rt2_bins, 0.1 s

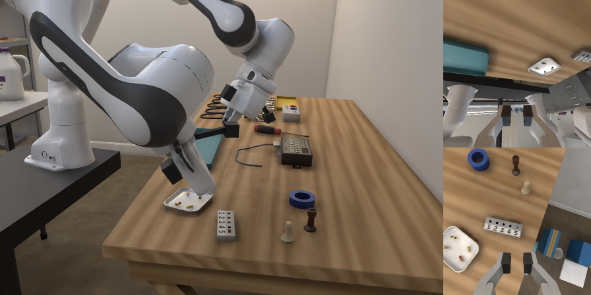R 647 -54 126, 49 25 -84, 46 -89 0, 16. L 612 255 161, -42 -33 -85, 51 -86 8, 16. Camera 832 -712 443, -22 91 -34, 97 25 3

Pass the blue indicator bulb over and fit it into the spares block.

1 128 128 128 128 128 128 204 128 128 128 128 128 128 204
